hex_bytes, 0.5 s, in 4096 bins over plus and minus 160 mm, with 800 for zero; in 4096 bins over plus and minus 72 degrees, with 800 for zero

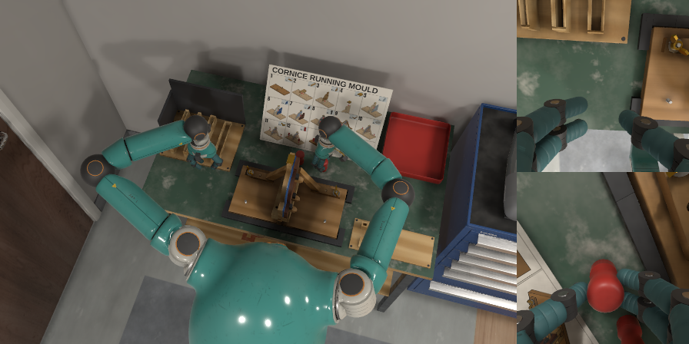R 175 1665 849, -1 100 0, -64 0 -77, 23, tips 0 -20 145, 12 21 147, -12 20 146. L -223 1541 782, 0 100 0, 96 0 -27, 28, tips 0 23 146, 12 -22 147, -12 -22 147. Base. Camera 1718, -3 90 44, 100 3 0

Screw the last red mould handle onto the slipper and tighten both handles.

7FF7FF6E0800800800EE8800800800800800800800800800800800800800800800C71800800800800800800800800800800800800
